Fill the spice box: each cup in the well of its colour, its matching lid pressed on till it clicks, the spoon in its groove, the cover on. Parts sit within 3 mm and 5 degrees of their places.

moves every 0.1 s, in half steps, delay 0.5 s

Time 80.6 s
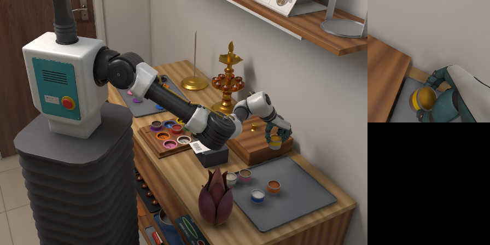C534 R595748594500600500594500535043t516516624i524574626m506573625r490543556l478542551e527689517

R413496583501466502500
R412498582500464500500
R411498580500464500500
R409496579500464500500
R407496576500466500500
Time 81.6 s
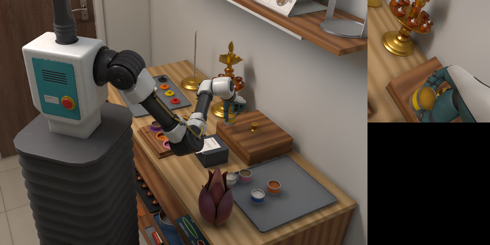C534 R553748635500600500557500582043t516516624i524574626m506573625r490543556l478542551e504717544

R399500566500464500500
R399508564500464500500
R405522558500468500500
R413538552501472502500
R435544538501478502500t503523495
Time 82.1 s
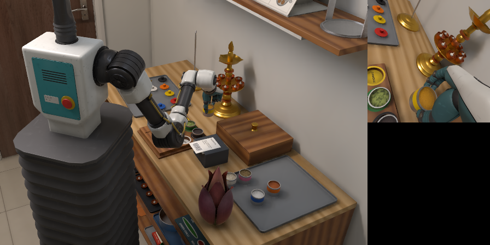C534 R529748652500600500530500595042t516516624i524574626m506573625r490543556l478542551e487722561

R460542521
R482530507502494499500
hold
R497500500
R497496500
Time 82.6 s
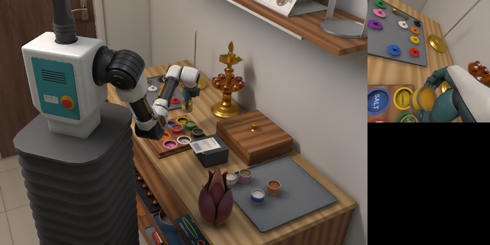C534 R507755665500600500505500600042t516516624i524574626m506573625r490543556l478542551e472722573

hold
hold
hold
R499496498
R500498497t500523495
hold
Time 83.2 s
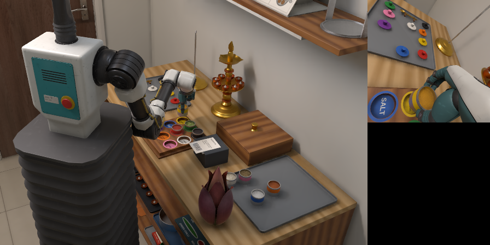C534 R505759667500600500502500600042t517516624i524574626m506573625r490543556l478542551e470722573

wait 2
R499512498
R500530500
R500548500
R498550501
R499544498
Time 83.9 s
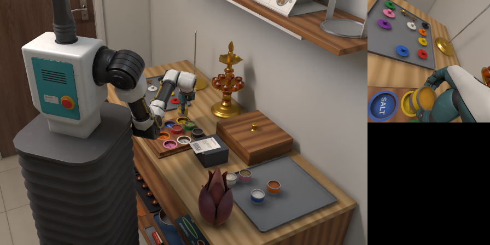C534 R505760667500600500502500600042t516516624i524574626m506573625r490543556l478542551e470722573

R499532498
R499516498
hold
hold
Rt501517497i498491498m500491497
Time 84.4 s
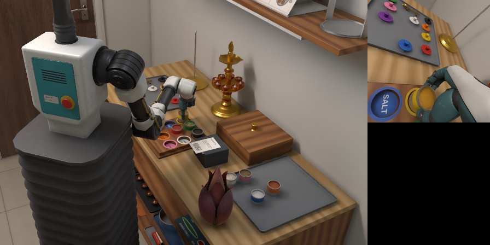C534 R506770667500600500502500600042t516516624i524574626m506573625r490543556l478542551e471722572

R497498500t500506499i499497499m500497499
Rt500499500i500501500m500501500
R499492498t500497500i501503500m500503500
R497478497t500496500i500505500m500505500
R499458498t499490500i500513500m500513500r500498504l500499504
R500436494500498500500t499493500i500510500m500510500r500499504l500499503
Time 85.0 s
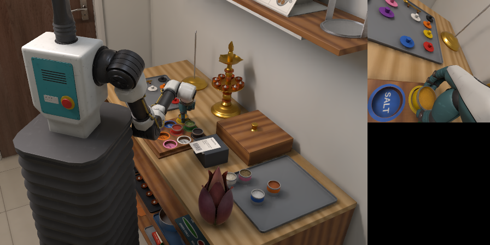C534 R506773667500600500502500600043t516516624i524574626m507573625r490543556l478542551e471722572

R505420488500496500500t499497500i500506500r500498507l501498506
R516412470500490500500l500500503
R530412453500482500500r500500504l500500503
R543432431498472501500r500500502l500500502
R554454416498466501500r500500502
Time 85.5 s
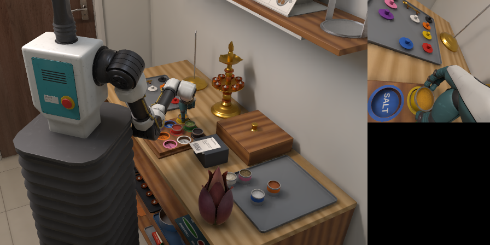C534 R506768667500600500502500600060t516508625i524583626m507583626r490542558l478541553e471722572

R559478406498464501500
R559490404500464500500r500500502l501500501
R561496402500462500500
R561496402500462500500
R562496404498462501500l500499501
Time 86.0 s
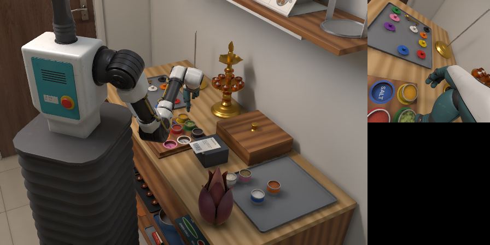C534 R513749656500600500487500599064t515507624i524587626m507586625r490541564l478540558e486722563

R561496405498464501500i500499500r500499500
R560496408500464500500
R554498416501468502500
R540498436501476502500
R526498456498484501500
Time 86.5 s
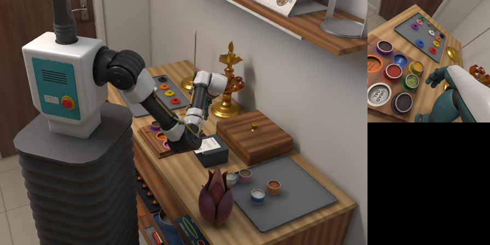C534 R529748633501600500457500590064t515507624i524587626m507586625r490541566l479540559e513710538

R511496480498490501500
hold
hold
hold
hold
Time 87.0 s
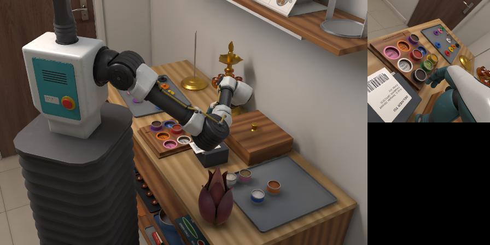C534 R543748613500600501435499576064t515507624i524586626m507586625r490540566l478539560e527692524

hold
hold
R498498501
hold
hold
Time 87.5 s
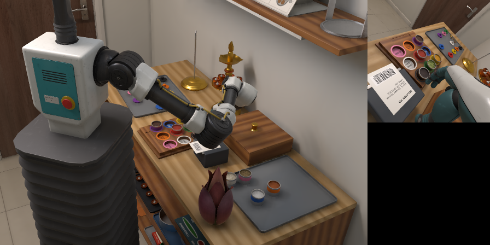C534 R544748612500600500433500574064t515507624i524586626m507586625r490540566l478539560e528691524

R497498500
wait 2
B499499499
B496495495
B492489489
B487483483
B483478478
B480474474
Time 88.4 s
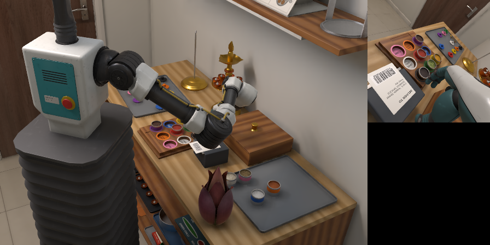C534 R544748612500600500433500574064t515507624i524586626m507586625r490540566l478539560e528692524

B478471470
B476469468
B474468467
B474469467
B476470469
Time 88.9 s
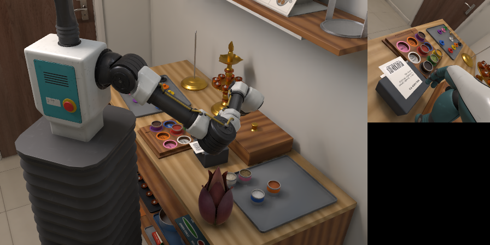C534 R552748597499600500437500578064t515507624i524586626m507586625r490540566l478539560e532691508

B478472471
B480475474
B483479478
B488484483
B492489489
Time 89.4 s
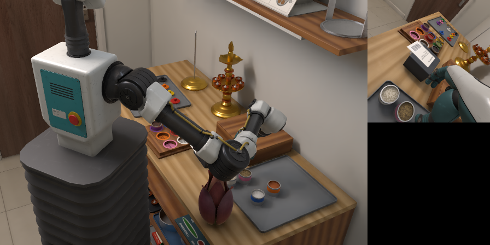C534 R568748563499600500446499584064t515507624i524586626m507586625r490540566l478539560e537692477

R498498507499500498500
R498498507
hold
hold
hold
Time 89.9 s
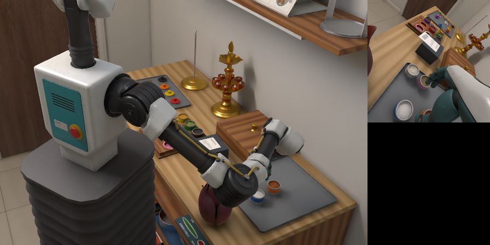C534 R576748538500600501453499588064t515507624i524586626m507586625r490540566l478539560e539692458

hold
hold
hold
hold
R496520501
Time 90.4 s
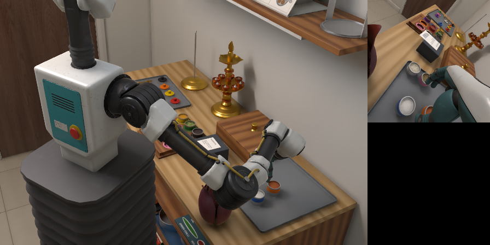C534 R576748538500600500454500589064t515507624i524586626m507586625r490540566l478539560e539692458

R496546498
R496572498
R496582498
R494582500
R496574501
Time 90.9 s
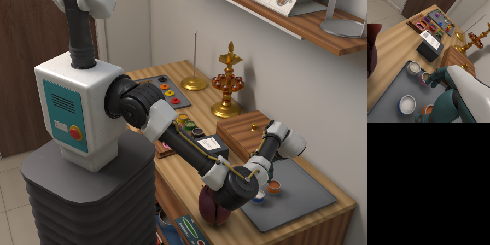C534 R576748538500600500454500589064t515507624i524586626m507586625r490540566l478539560e538693458

R497556503
R498540501
R499520498
R497508500
hold
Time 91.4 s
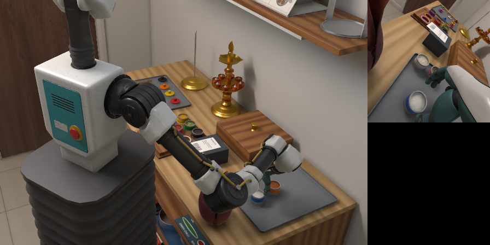C534 R576767537500600500454500589064t515507624i524586626m507586625r490540566l478539560e531705465

hold
hold
hold
hold
R500494500
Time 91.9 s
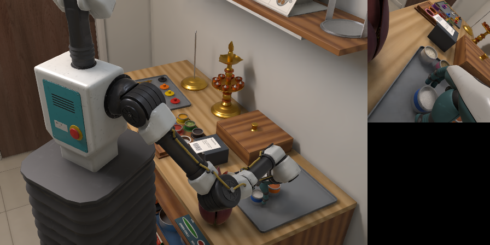C534 R576775537500600500454500589064t515507624i524586626m507586625r490540566l478539560e529708469

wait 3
Rt500505500i500496500m500495500
hold
Ri500496500m500495500
Rt500504500i500495500m500495500
Rt500504500i500495500m500495500
Rt500504500i500495500m500495500
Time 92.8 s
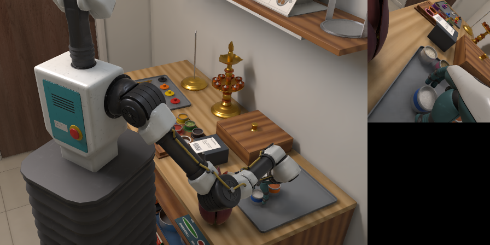C534 R576774537500600500454500589063t515508624i524586626m507586625r490540566l478539560e530707469

Rt500504500i500495500m500494500
Rt500504500i500494500m500494500
Rt500499500i500494500m500500499
Rt500508499i499497499m500497499r500500499l500500499
Rt501517497i499494498m500493497r500500497l501500497
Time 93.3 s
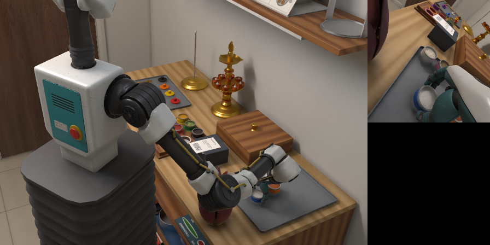C534 R576774537500600500454500589049t515514624i524578626m507578626r490540566l478539560e530707469

Rt502525495i499492498m499490497
R497494500t502522495i499490498r500500497l501501497
R497480500t501523495i499489498m500488497r500500497l501501497
R500462500t501522496m500488497r500500497
R500446500r500500497l500500498
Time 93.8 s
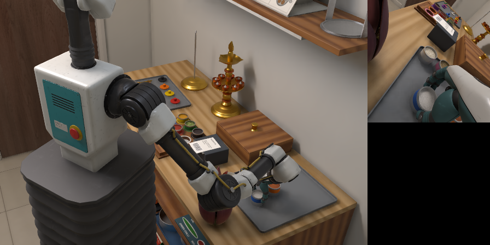C534 R576774537500600500454500589045t515515624i524574626m507575625r490540566l478539559e530707469

R498436501r500500497l500500498
R495422507
R493410514r500501498l500501498
R490414528
R487428543
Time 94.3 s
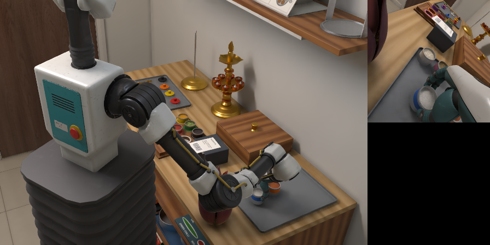C534 R576770537500600500454500589043t515517624i524574625m506575625r490540561l479540555e531705466

R485458547r499501499l500501499
R487482540
R491496523
Ri498489498r500501499
hold
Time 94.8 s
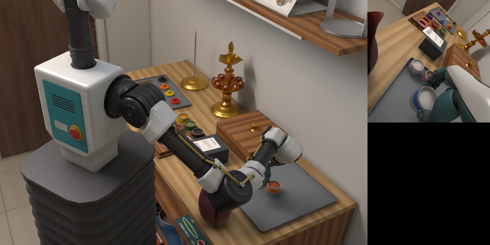C534 R575751541500600500454500589043t515517624i524574625m506574625r490540558l479541552e537697462

hold
hold
hold
R496498501
hold
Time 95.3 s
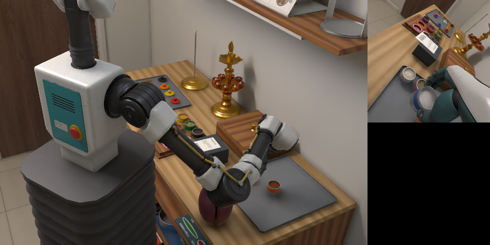C534 R573748547500600500454500589043t515517624i524574625m506574625r490542557l478542551e536701467

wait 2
B501502500
B503507499
B507514497
B511522495
B514531493
B517538492
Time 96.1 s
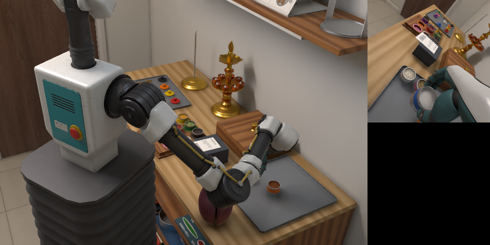C534 R573748547500600500454500589043t515517624i524574625m506574625r490542556l478542551e535701467

B521544491
B524550490
B526555488
B528559487
B529562487
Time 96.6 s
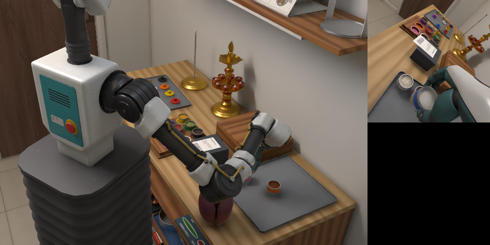C534 R566748556500600500455500589043t515517624i524574625m506574625r490542556l478542551e527701476

B531565487
B531566486
B532567486
B531566486
B531564487
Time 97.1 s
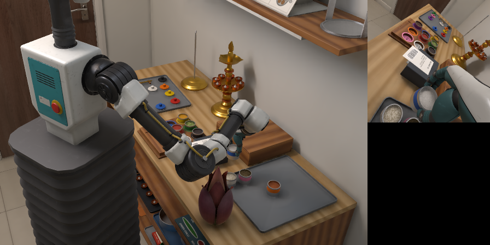C534 R551748578500600500459500591043t515517624i524574625m506574625r490542556l478542551e509701500

B530562487
B528559487
B526555488
B524550490
B521544491
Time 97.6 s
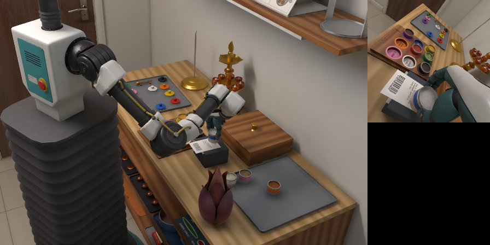C534 R534748605500600500464500593043t515517624i524574625m506574625r490542556l478542551e488701528

B518538492
B514531493
B510523495
B507516497
B504508498
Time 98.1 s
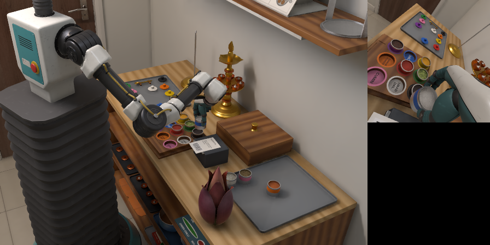C534 R522748627500600500468500595043t515517624i524574625m506574625r490542556l478542551e473701552

hold
hold
hold
hold
Rt500522495r500501499
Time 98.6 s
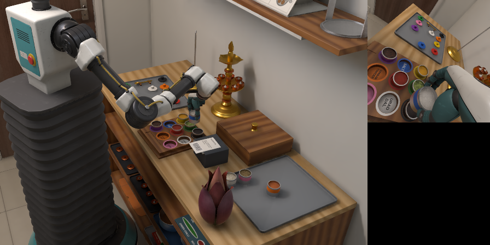C534 R517748636500600500469500595043t515517624i524574625m506574625r490542556l478542551e467700562

hold
hold
hold
R484496512500506500500
R465494527500512500500
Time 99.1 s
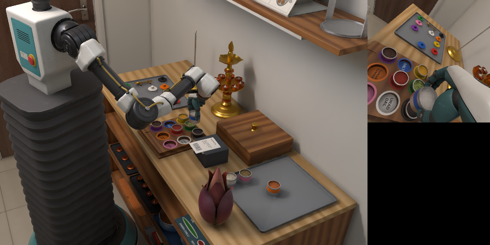C534 R517748635500600500469500595043t515517624i524574625m506574625r490542556l478542551e467701562

R441496548500518500500
R426498561500524500500
R414506569500528500500
R413514570500530500500
R423530564500526500500
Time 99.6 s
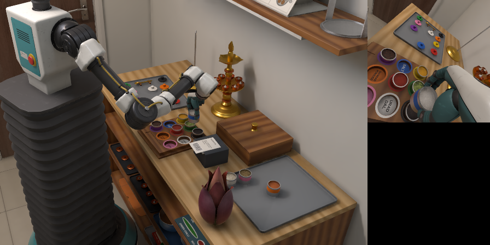C534 R515748638500600500473500596043t514517624i524574625m506574625r490543556l478542551e465702562

R435544553500522500500
R459546533500514500500
R479540518500508500500
R494522505t502523496
hold
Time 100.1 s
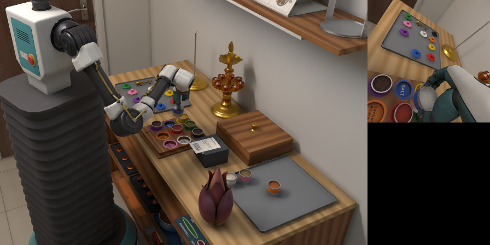C534 R495751653500600500495500600043t514517624i524574625m506574625r490543556l478542551e447719571

hold
hold
hold
R498514504
R498532507
